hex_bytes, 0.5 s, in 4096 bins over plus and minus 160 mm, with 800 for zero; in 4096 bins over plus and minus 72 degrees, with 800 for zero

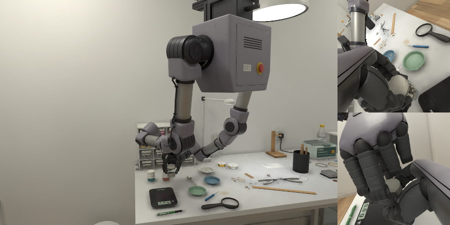R 1 469 1106, -17 56 -81, -98 -7 16, 38, tips 14 19 124, 23 71 125, 5 74 126, -12 43 56, -28 40 51. L 2 434 1108, -1 100 0, -99 0 -14, 37, tips 15 -20 124, 23 -72 126, 5 -72 125, -12 -43 55, -28 -40 51. Base. Camera 1332, 0 13 99, 100 3 0

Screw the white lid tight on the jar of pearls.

8007FC7FC89E808797C178008008008008008008008008008008008008008008007FF8017FC8047FC938C4F7F38048087FF8137F88008008008008008007FD7F4801800800800
